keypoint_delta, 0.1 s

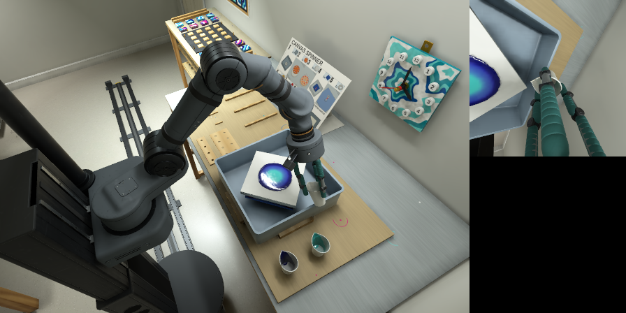R 194 740 454, 25 91 -33, 97 -23 8, 50. Base. Camera 1737, -7 77 63, 100 9 0

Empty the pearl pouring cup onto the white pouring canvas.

R449501546525484469513479478 B500500500
